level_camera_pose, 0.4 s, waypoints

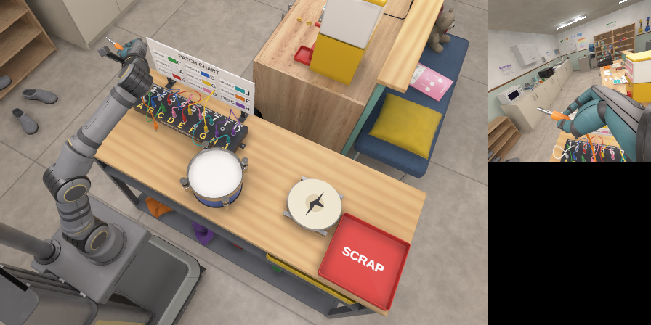R -339 684 701, -73 48 48, 55 0 84, 3, tips 14 28 104, 14 49 105, 6 38 53. Base. Camera 1259, 0 89 45, 100 0 0
R415671425427548548555500584003t500500500i500500500m500500500 B500500500

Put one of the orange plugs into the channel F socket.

R415671425427548548555500584000t501512497i502489496 B495573500
